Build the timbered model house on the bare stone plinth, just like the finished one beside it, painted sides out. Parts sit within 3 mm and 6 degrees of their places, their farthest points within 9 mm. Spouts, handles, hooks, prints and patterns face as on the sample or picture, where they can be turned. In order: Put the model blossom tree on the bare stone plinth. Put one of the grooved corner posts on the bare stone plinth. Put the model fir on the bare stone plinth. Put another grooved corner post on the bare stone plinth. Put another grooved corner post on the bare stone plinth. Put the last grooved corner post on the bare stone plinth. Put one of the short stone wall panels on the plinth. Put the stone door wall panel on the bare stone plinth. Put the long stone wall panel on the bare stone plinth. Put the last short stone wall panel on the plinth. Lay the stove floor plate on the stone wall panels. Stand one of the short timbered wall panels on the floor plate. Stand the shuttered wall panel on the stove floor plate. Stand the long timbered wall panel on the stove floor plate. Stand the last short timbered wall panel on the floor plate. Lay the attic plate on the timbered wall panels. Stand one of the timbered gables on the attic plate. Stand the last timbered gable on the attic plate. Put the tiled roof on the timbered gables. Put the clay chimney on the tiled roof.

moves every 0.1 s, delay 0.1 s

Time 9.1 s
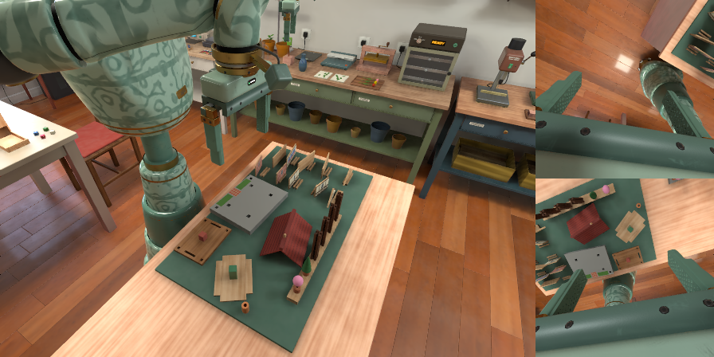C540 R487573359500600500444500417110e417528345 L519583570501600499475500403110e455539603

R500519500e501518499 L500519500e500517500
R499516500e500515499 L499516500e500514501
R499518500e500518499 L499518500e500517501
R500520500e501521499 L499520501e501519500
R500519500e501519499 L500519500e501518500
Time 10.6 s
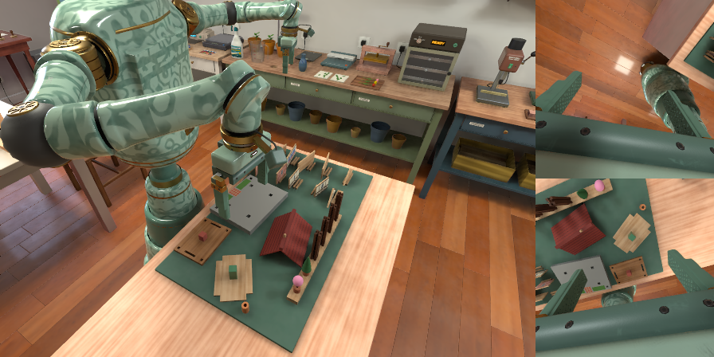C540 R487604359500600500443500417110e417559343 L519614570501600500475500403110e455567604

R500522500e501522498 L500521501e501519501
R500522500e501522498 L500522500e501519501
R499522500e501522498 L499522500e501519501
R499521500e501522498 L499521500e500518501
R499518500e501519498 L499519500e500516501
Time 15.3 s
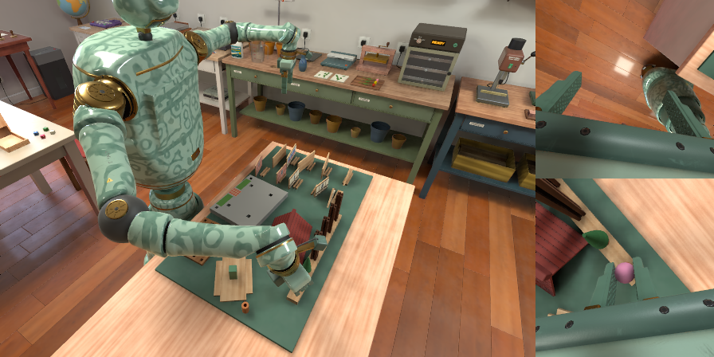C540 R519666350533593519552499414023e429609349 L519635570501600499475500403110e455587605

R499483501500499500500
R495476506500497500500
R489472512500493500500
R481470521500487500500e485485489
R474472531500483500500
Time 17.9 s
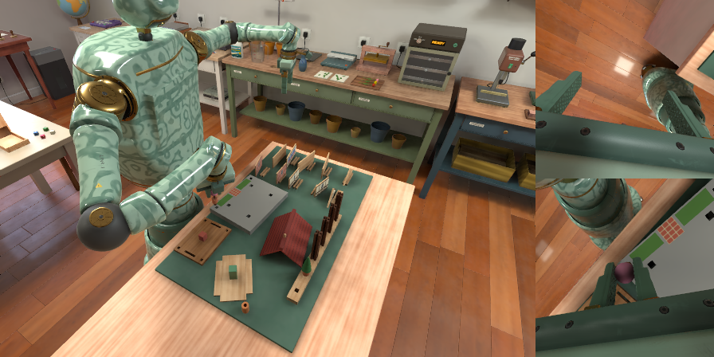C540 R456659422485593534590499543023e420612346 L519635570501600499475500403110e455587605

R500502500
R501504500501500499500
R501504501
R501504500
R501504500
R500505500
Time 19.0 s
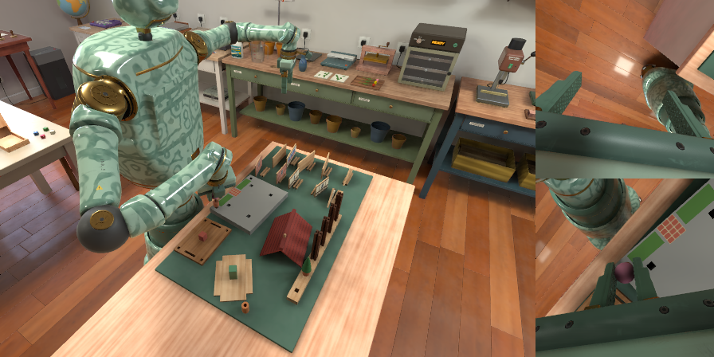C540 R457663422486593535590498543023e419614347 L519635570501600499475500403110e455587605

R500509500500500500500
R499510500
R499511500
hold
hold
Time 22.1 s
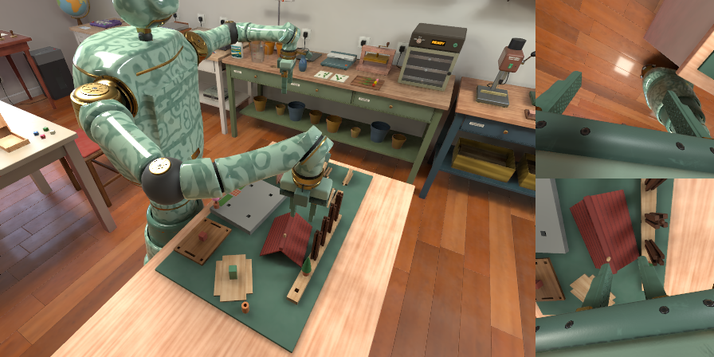C540 R523640380501600505593500463036e452593362 L519635570501600500475500403110e455587605

R516507489496506500500
R507506495
R502503498499501499500
hold
hold
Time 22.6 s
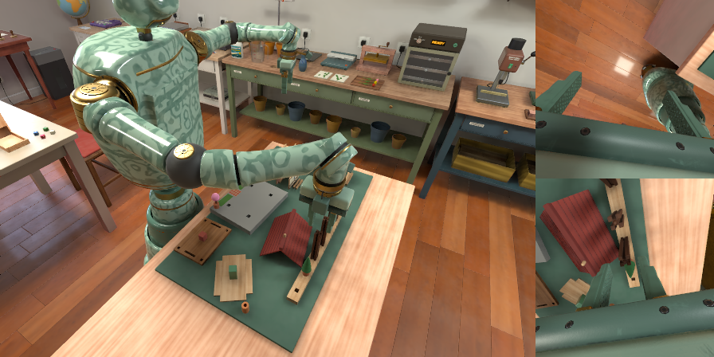C540 R531642374501600500588499453036e459592370 L519635570501600499475500403110e455587605

R499507500500501500500
R499514500
R499518500500501500500
R499518500
R499517500
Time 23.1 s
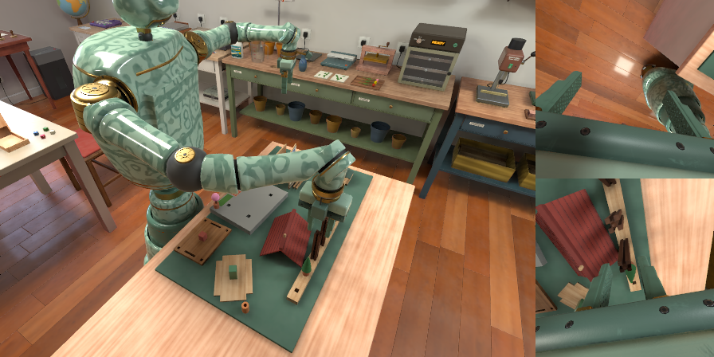C540 R531647374501600500588499452036e458595370 L519635570501600499475500403110e455587605

R500514500
R500508500
hold
hold
R499499500499500500464
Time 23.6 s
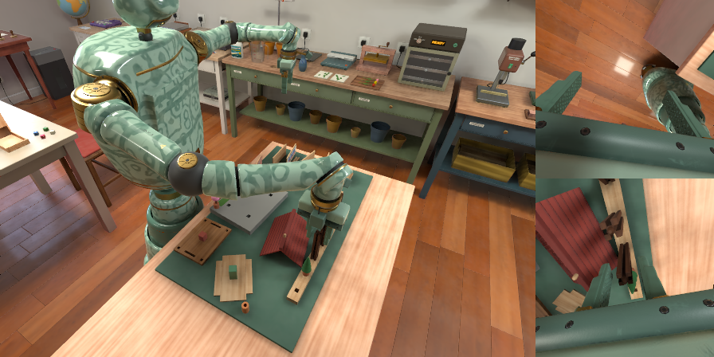C540 R531653374501600500588499452036e458598371 L519635570501600499475500403110e455587605

hold
R500499500500500500500
hold
R499498500
R499491500
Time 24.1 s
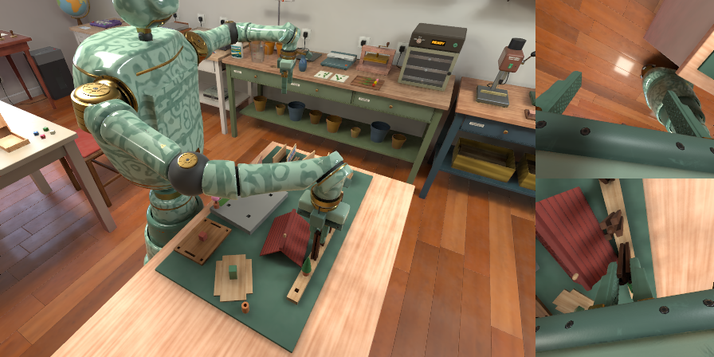C540 R531653374501600499588499452016e458598371 L519635570501600499475500403110e455587605

R500483500
R500472500
R498464501
R487462510
R475467519500501500500
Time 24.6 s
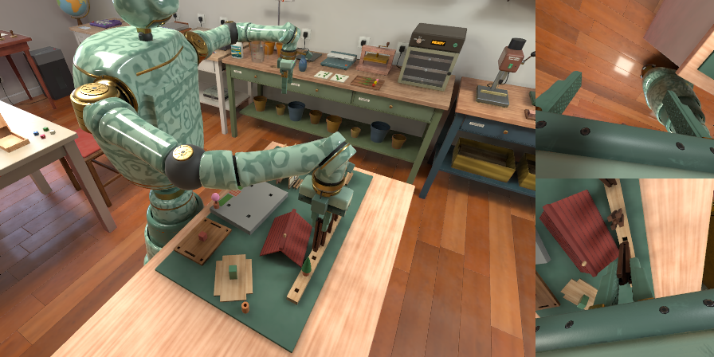C540 R530640375501600499587499452016e458593369 L519635570501600499475500403110e455587605

R465480526501502501500
R459492532501502501500
R456499533501502501500
R455501534501502502500
R456502534501502502500
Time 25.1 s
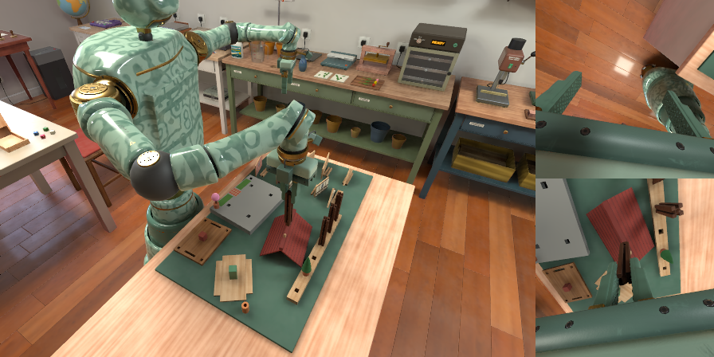C540 R510632390502600499586498449016e447588357 L519635570501600499475500403110e455587605

R456502534501502501500
R456501534500502501500
R456501534
R456501534501502501500
R457502533501502501500
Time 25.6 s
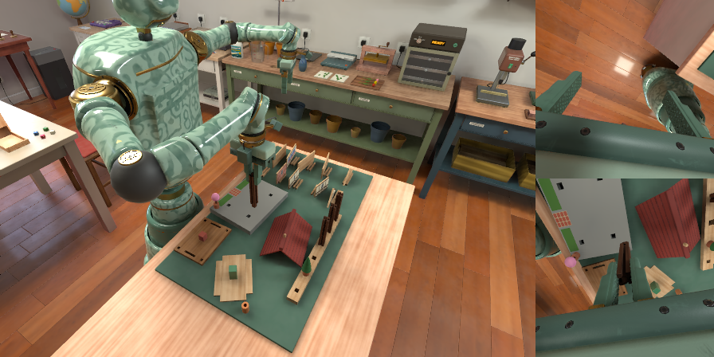C540 R486633409502600499584498446016e442585352 L519635570501600499475500403110e455587605

R460506531501502501500
R465510528
R473517521500501501500
R482523514
R491523507
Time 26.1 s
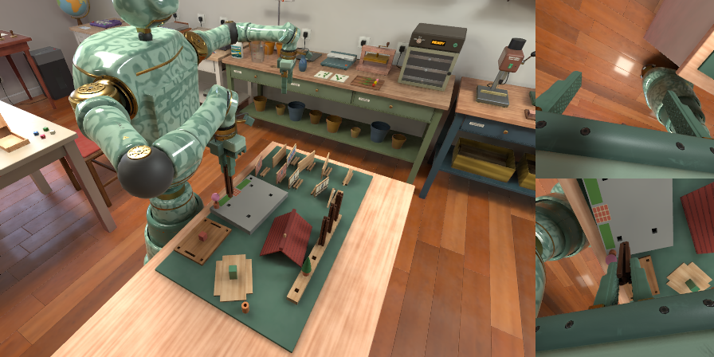C540 R469638422501600499582498443016e444584354 L519635570501600499475500403110e455587605

R496520502
R498512501
hold
hold
hold
R500501500
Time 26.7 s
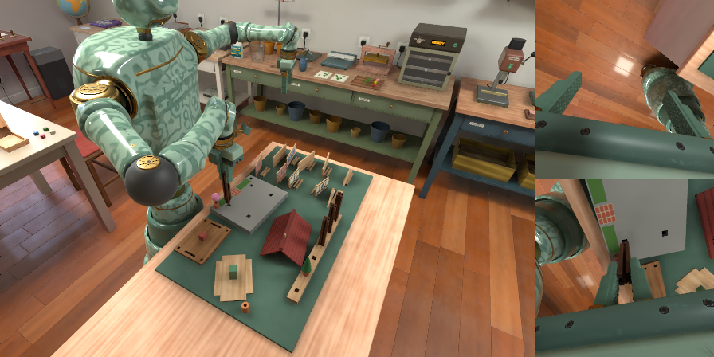C540 R467646424501600499582499443016e445590355 L519635570501600499475500403110e455587605

R500503500501500500500
R500505500
R500505499
R500505500
R499505500
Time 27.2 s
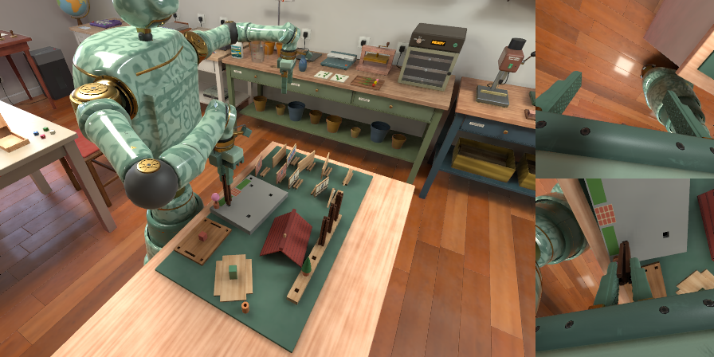C540 R467648424501600500583499444016e444592355 L519635570501600499475500403110e455587605

R499505500
R500505500
R500505500
R500506500
R500507500
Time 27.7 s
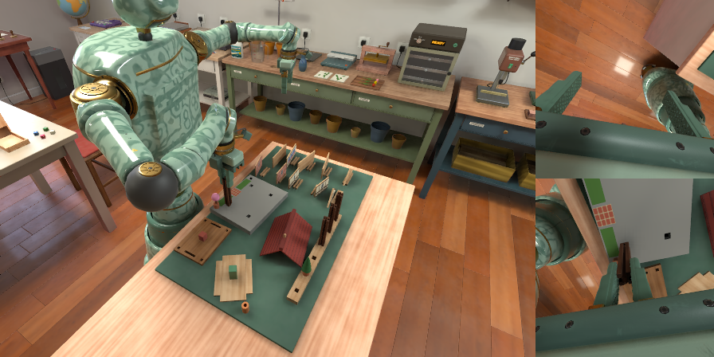C540 R467651424501600500582499443016e444594355 L519635570501600499475500403110e455587605

R500508500
R499506500
R499504500
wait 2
R500505500
R500506500
R499507500
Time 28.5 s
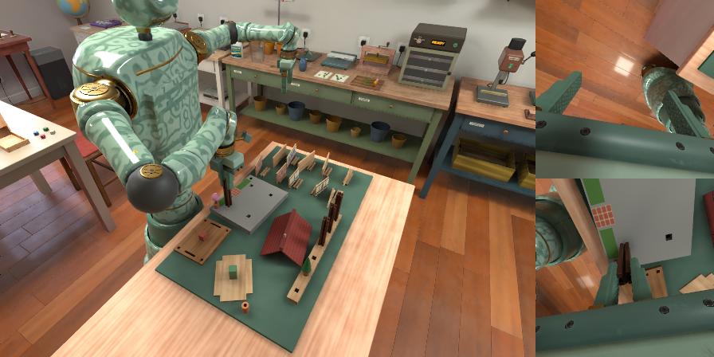C540 R467653424501600500582499443016e444595355 L519635570501600499475500403110e455587605

R499506500
R499504500
R499501500501500500520
hold
R500500500
hold
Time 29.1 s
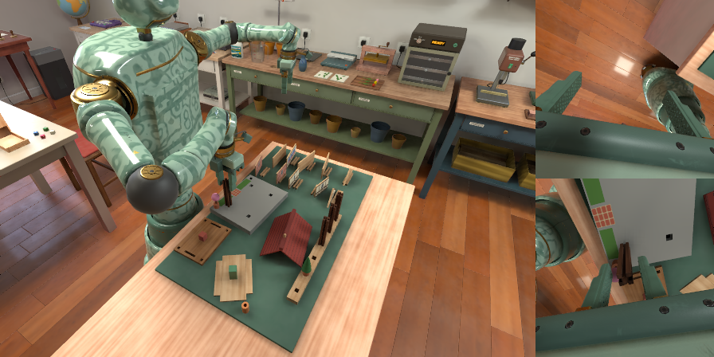C540 R467653424501600500582499443036e444595355 L519635570501600499475500403110e455587605

R500497500
R499490500
R500482499
R507475493500498500500e498486497
R514474484499496500500
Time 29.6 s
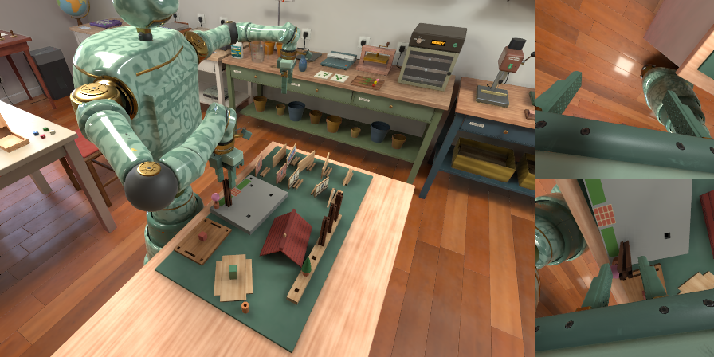C540 R467649424501600501582500443036e444592355 L519635570501600499475500403110e455587605

R523486474500493500500
R531498466500490500508
R534505463500489500500
R535506463500489500500
R535506463499489500500
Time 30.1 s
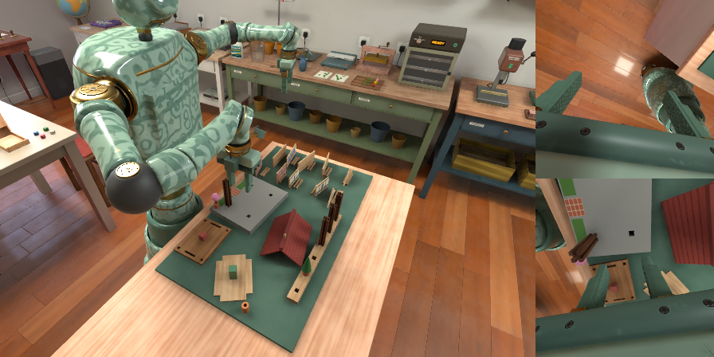C540 R481643409501600501590500456044e438591350 L519635570501600499475500403110e455587605

R535506462499489500500
R534506462500489500500
R535506462500489499500
R535507462499489499500
R535507462499489499500
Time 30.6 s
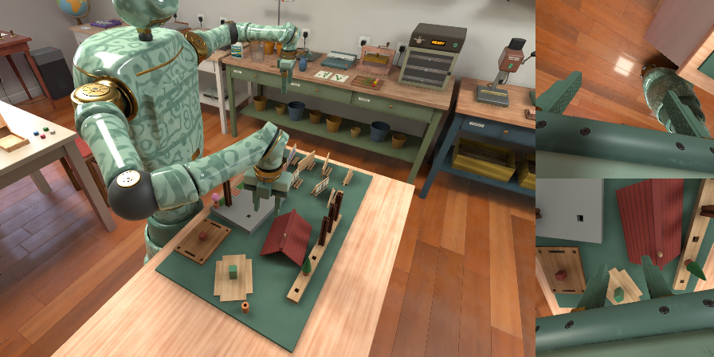C540 R500646389499600501597501476044e438595351 L519635570501600499475500403110e455587605

R535507462499489499500
R534507463499489499500
R533509465499490499500
R529511469499491499500
R519515479499494499500
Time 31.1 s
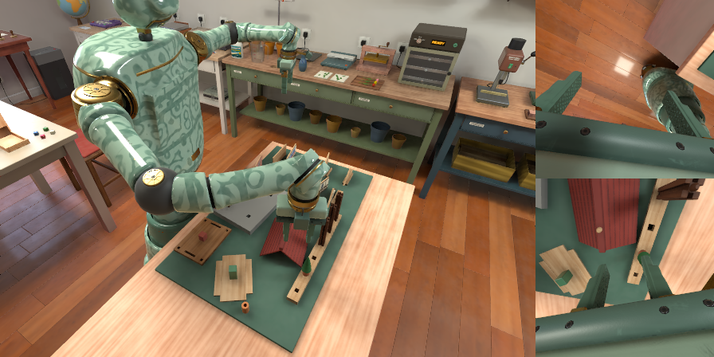C540 R519649368499600501600501496044e448598359 L519635570501600499475500403110e455587605

R510516490498497499500
R504510496
hold
hold
hold
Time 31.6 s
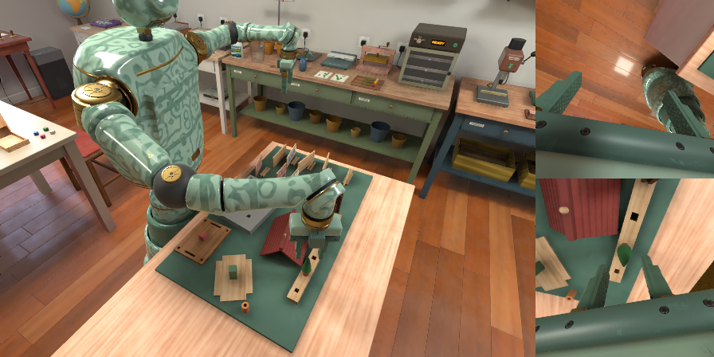C540 R525655362500600499600501502044e452601364 L519635570501600499475500403110e455587605

R499508500
R499515500
R499518500
R499519500501500499500
R499520500
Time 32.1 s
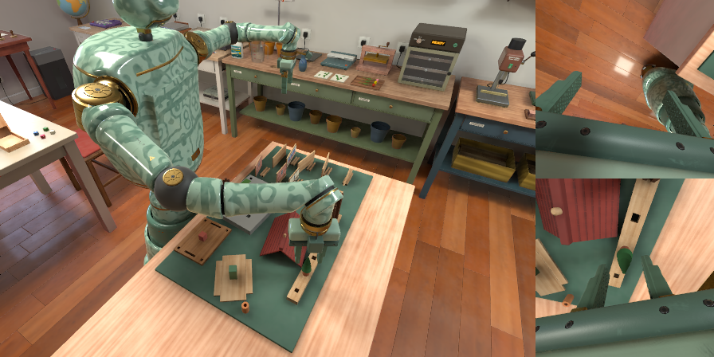C540 R524661362500600499600500502044e452603365 L519635570501600499475500403110e455587605

R499519500500500500500
R500518500
R500515501
R499509501
R499502500
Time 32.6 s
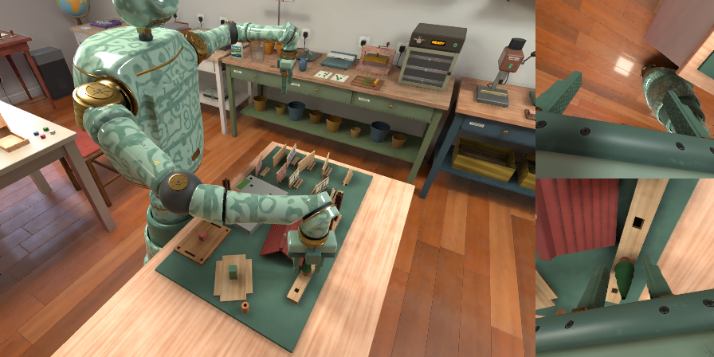C540 R524671362500600500600500502044e452608367 L519635570501600499475500403110e455587605

hold
R500500500500500500460
R500500500500500500460
R500499500500500500475
hold
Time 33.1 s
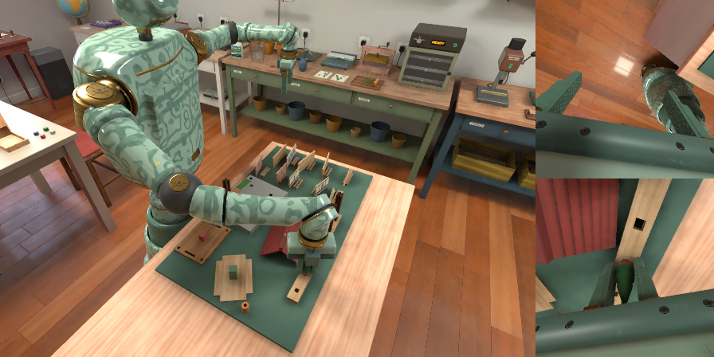C540 R524672362500600499600500502024e452608367 L519635570501600499475500403110e455587605

R500498500
R500491500
R500482500
R499470500
R498462503
R493460515
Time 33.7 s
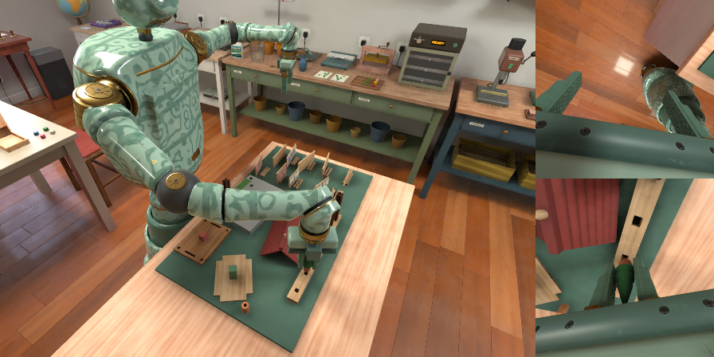C540 R524666362500600499600500502024e452605365 L519635570501600499475500403110e455587605

R487465530500501500500
R482477541
R479488548501501501500
R478495551501502501500
R478496552501502501500
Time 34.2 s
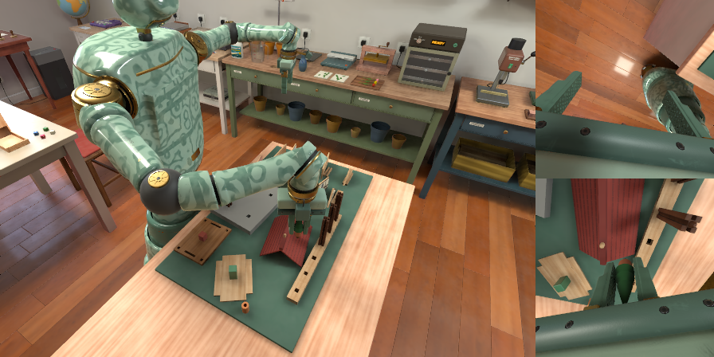C540 R517649379501600499600499501024e447600359 L519635570501600499475500403110e455587605

R478496553501502501500
R478496553
R478498552501501501500
R477502552501502501500
R478506552
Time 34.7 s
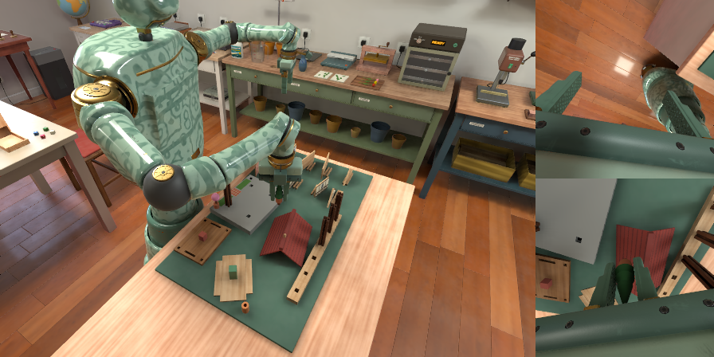C540 R507647404501600499600499498024e450598361 L519635570501600499475500403110e455587605

R479509550500501500500
R479513550500501500500
R478515550501502500500
R478516549
R480516548500501500500
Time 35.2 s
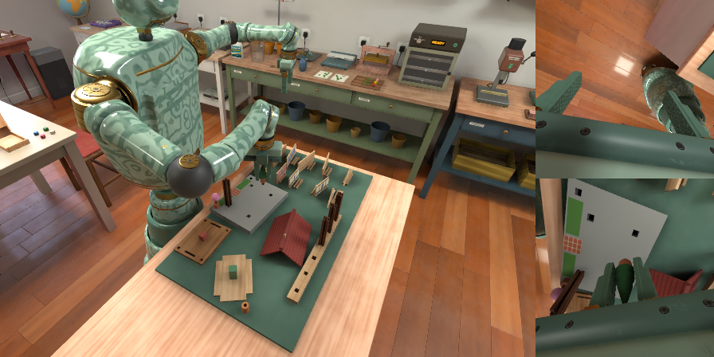C540 R494653435501600500600499494024e458600372 L519635570501600499475500403110e455587605

R481516545500501500500
R483516538
R488517527501501500500
R493515516
R496509507
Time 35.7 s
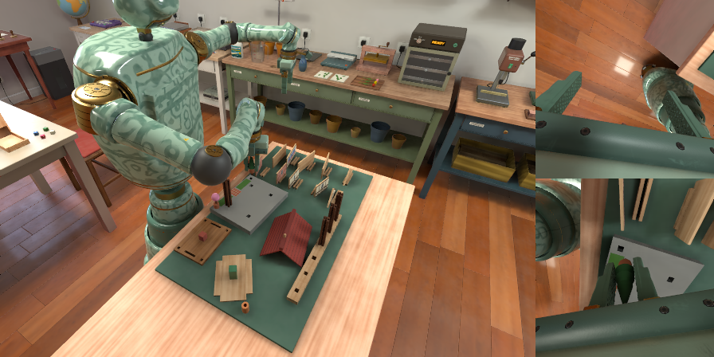C540 R484662457501600500600499492024e466605387 L519635570501600499475500403110e455587605

hold
hold
hold
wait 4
R500500499e498504500
R500503500
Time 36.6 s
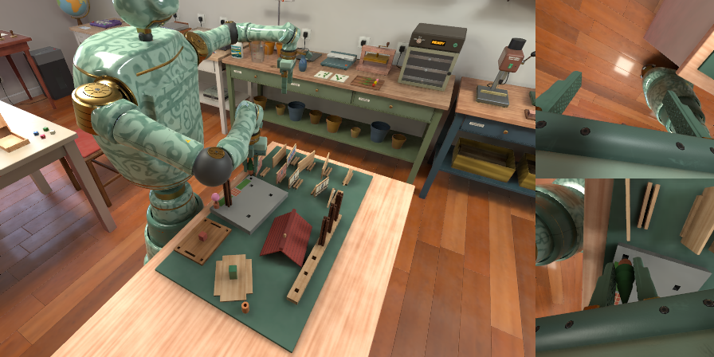C540 R483665459501600500600499492024e466607388 L519635570501600499475500403110e455587605

R499505500499500500500
R499505500499500501500
R500505500
R500505500
R500505500
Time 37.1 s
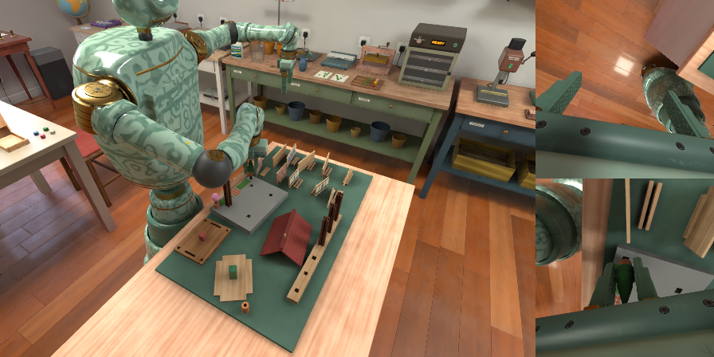C540 R483667459500600499600500492024e465609389 L519635570501600499475500403110e455587605

R499505500
R499505500
R500505500
R500506500
R499507500
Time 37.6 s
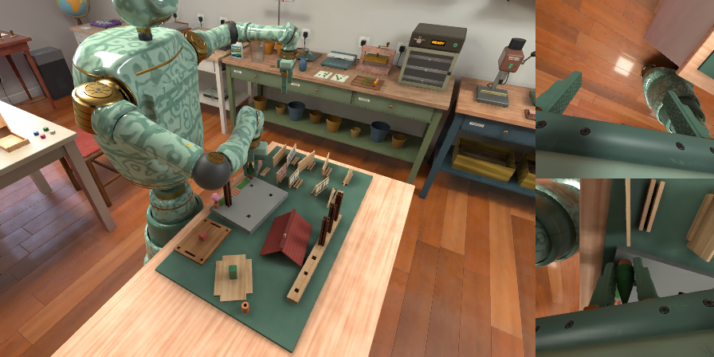C540 R484669459500600499600500492024e464611389 L519635570501600499475500403110e455587605

R499507501
R500507501
R499506500
R499506500
hold
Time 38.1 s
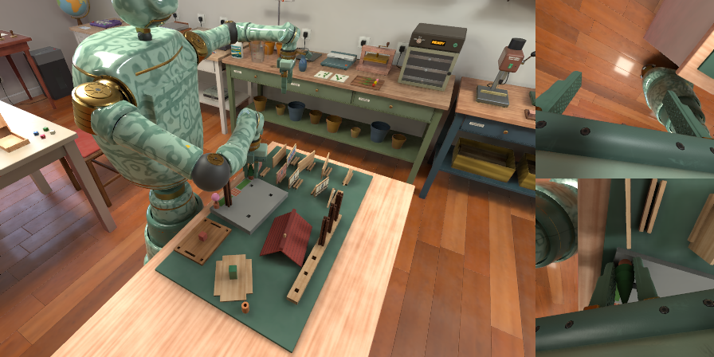C540 R484671459500600499600500492024e464612390 L519634570501600499475500403110e455587605

hold
R500503500
R500500500500500500511
R500499500
hold
hold
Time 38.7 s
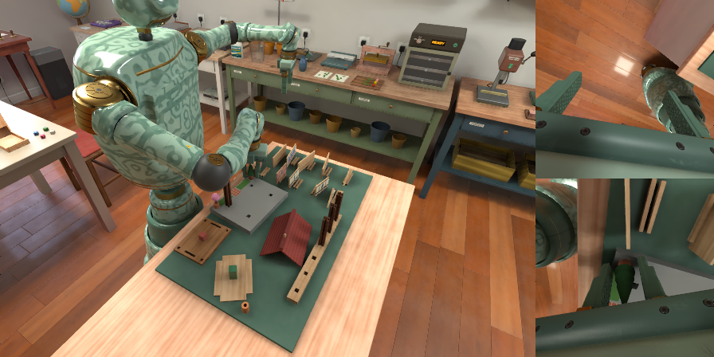C540 R484671459500600499600500492035e464612389 L519635570501600499475500403110e455587605

R499498500
R499491500
R498481500
R497471500
R497465499500499499500
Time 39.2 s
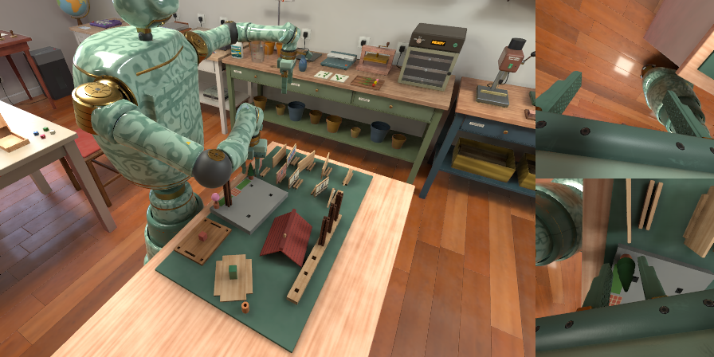C540 R483665459500600499600500492035e465609389 L519635570501600499475500403110e455587605

R498469499
R498478500
R499489500e501496499
Re499502499
hold
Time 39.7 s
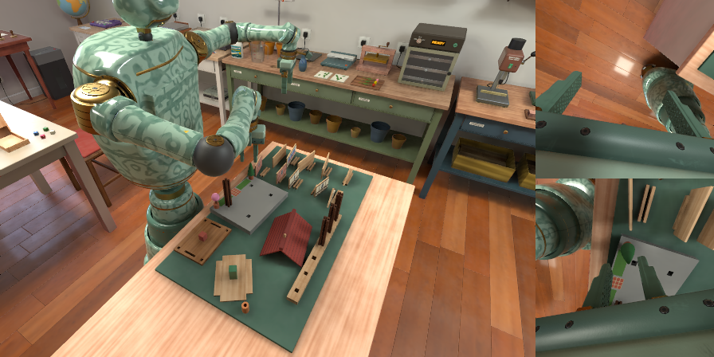C540 R482653459501600500600499493035e467599388 L519635570501600499475500403110e455587605

R499500500500500500465
hold
hold
hold
R500500500
R500501500
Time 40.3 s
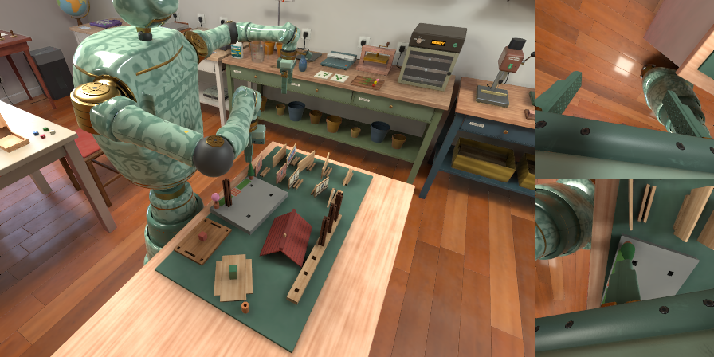C540 R482653459501600500600499493000e467599388 L519635570501600499475500403110e455587605

R500502500
hold
hold
hold
R499503500
R499508500
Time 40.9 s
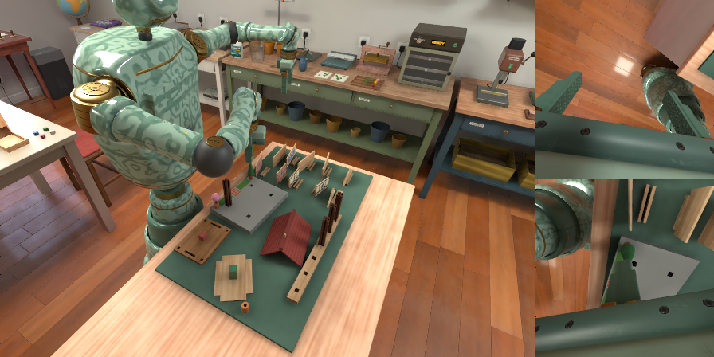C540 R482654459501600500600499493000e467600388 L519635570501600499475500403110e455587605

R500512500
R500514499
R499517499
R500518499
R500517499
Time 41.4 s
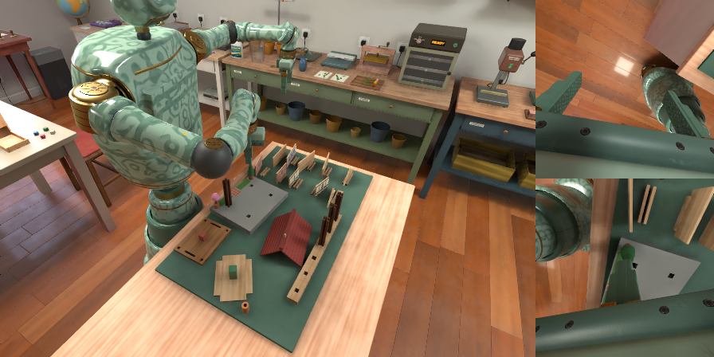C540 R482655459503600500600497493000e467601388 L518634570501600499475500403110e455586605

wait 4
R500516499
hold
hold
R501503500500500501500
R500503499
R500499500501500501500
